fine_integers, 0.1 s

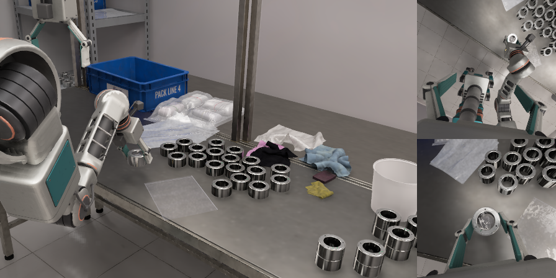R 667 -187 65, 52 -2 -85, -3 -100 0, 66. L 492 -55 401, 1 0 -100, 0 -100 0, 144. Camera -500 -798 712, 87 28 -41, 31 -95 3
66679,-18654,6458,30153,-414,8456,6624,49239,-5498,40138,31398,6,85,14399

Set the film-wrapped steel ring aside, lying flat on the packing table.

68575,-13247,6634,30468,1549,8663,4999,49188,-5480,40155,31392,8,85,14400
